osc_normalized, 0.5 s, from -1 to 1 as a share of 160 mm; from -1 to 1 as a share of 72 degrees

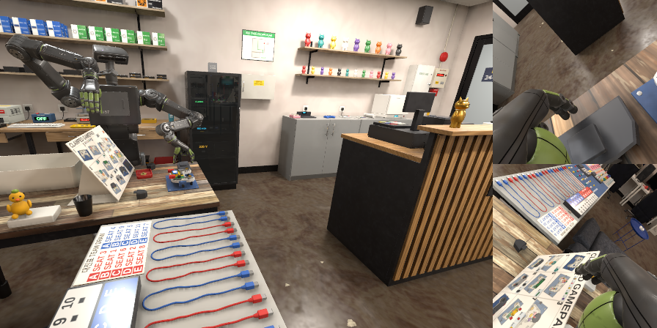R 424 -44 1107, 0 0 -100, 100 0 0, 96, tips 15 -12 123, 21 106 124, 4 106 125, -13 107 122, -28 104 102. L 381 352 790, 0 -2 -100, -4 -100 2, 87, tips 15 4 125, 23 -98 125, 6 -98 126, -10 -40 66, -21 -39 60. Base. Camera 1747 137 1244, -86 40 -32, 41 91 4

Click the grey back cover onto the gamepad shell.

[0.000, 0.000, 0.000, 0.000, 0.000, 0.000, -1.00, 0.000, 0.000, 0.000, 0.000, 0.000, 0.000, 0.000, 0.000, 0.000, 0.000, 0.000, 0.000, 0.000, 0.000, 0.000, 0.003, 0.001, -0.136, 0.000, 0.000, 0.000, -0.84, 0.000, 0.000, 0.000, 0.000, 0.000, 0.000, 0.000, 0.000, 0.000, 0.000, 0.000, 0.000, 0.000, 0.000, 0.000, 0.000, 0.000, 0.000]
